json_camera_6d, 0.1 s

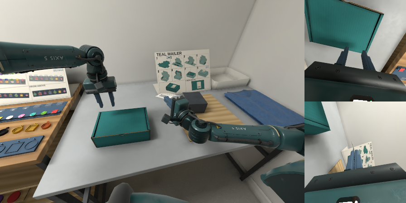R 68 -10 522, -40 -51 76, 0 -83 -55, 0. L -203 11 503, 0 79 61, -98 12 -14, 40. Base. Camera 460, 0 -80 -61
{"right": {"position": [0.068, -0.010, 0.522], "rotation": [-0.916, 0.224, -0.333, -0.002, -0.833, -0.554], "gripper": 0.000}, "left": {"position": [-0.203, 0.011, 0.503], "rotation": [0.184, 0.601, -0.778, -0.983, 0.116, -0.143], "gripper": 0.040}, "base": [0.000, 0.000, 0.000]}

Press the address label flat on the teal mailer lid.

{"right": {"position": [0.035, 0.007, 0.504], "rotation": [-0.764, 0.369, -0.529, -0.010, -0.827, -0.563], "gripper": 0.000}, "left": {"position": [-0.203, 0.011, 0.503], "rotation": [0.184, 0.601, -0.778, -0.983, 0.116, -0.144], "gripper": 0.040}, "base": [0.000, 0.000, 0.001]}
